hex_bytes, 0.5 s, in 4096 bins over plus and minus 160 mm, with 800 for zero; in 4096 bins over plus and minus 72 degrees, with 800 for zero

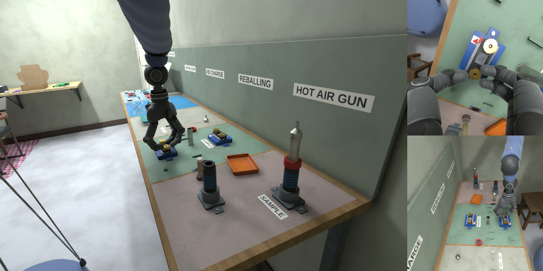R -160 340 705, 0 100 0, 70 0 72, 22, tips 0 -25 159, 15 19 161, -15 20 161. Base. Camera 383, -2 39 92, 100 6 0

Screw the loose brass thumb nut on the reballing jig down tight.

8087FF800801806233D6480080F7FA80080D7F98008057F3800800800
